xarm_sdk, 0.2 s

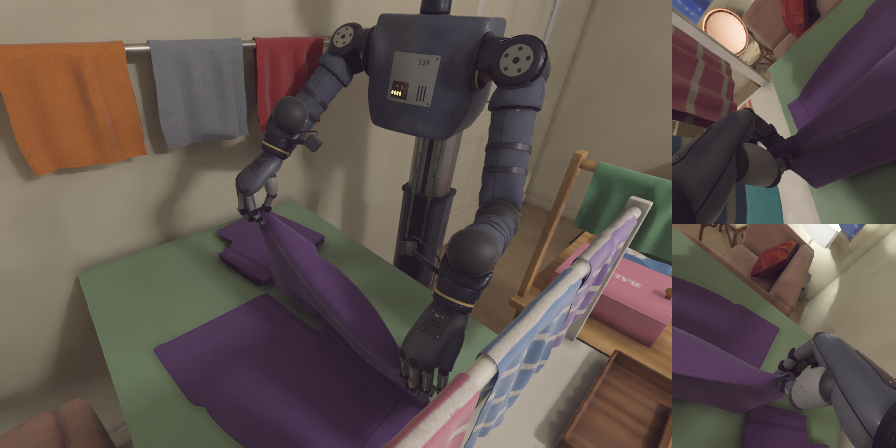R 532 -98 1049, -9 1 -100, 98 -19 -9, 0, tips 11 49 120, 21 56 125, 2 59 126, -12 52 122, -28 53 109. L 582 322 937, -8 9 -99, -99 8 9, 0, tips 15 -46 121, 17 -60 125, 3 -57 125, -12 -52 122, -28 -54 109. Base. Camera 951 429 1441, -67 -52 -53, -63 78 3
right.set_servo_cartesian([532.3, -98.4, 1049.3, -174.8, 0.1, 78.9])
right.set_gripper_position(0)
right.move_thumb(11.1, 48.7, 120.4)
right.move_index(21.1, 56.2, 125.1)
right.move_middle(2.1, 59.4, 125.8)
right.move_ring(-12.4, 51.8, 122.2)
right.move_little(-27.6, 53.0, 109.4)
left.set_servo_cartesian([581.7, 321.7, 936.5, 174.9, 4.5, -95.3])
left.set_gripper_position(0)
left.move_thumb(15.0, -45.5, 121.2)
left.move_index(16.7, -59.8, 125.2)
left.move_middle(3.3, -56.6, 125.0)
left.move_ring(-12.2, -52.2, 121.7)
left.move_little(-27.6, -54.2, 109.3)
base.move(0.0, 0.0, 0.0)

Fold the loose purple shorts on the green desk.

right.set_servo_cartesian([569.0, -105.3, 1041.5, -173.7, 0.2, 79.0])
right.move_thumb(20.0, 72.9, 106.0)
right.move_index(19.6, 37.6, 116.5)
right.move_middle(4.4, 47.4, 120.0)
right.move_ring(-12.3, 51.7, 122.1)
right.move_little(-27.5, 52.9, 109.4)
left.set_servo_cartesian([599.7, 319.6, 932.6, 173.7, 4.7, -95.4])
left.move_thumb(19.6, -71.9, 106.2)
left.move_index(19.6, -38.3, 116.2)
left.move_middle(4.4, -46.8, 120.1)
left.move_ring(-12.2, -52.5, 121.7)
left.move_little(-27.5, -54.2, 109.4)
